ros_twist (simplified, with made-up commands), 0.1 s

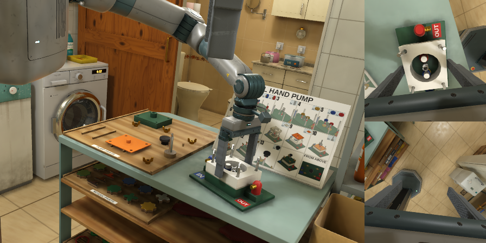R 435 -290 496, 0 0 -100, 0 -100 0, 128. L 577 289 68, 0 0 -100, -74 -67 0, 120. Camera 411 -687 530, -1 95 -32, 99 5 11

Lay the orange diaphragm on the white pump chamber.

right_twist: {linear: {x: 0.000, y: 0.000, z: 0.000}, angular: {x: 0.00, y: 0.00, z: 0.00}}
right_gripper: {position: 0.128}
left_twist: {linear: {x: 0.001, y: 0.000, z: 0.070}, angular: {x: 0.00, y: 0.00, z: 0.00}}
left_gripper: {position: 0.120}
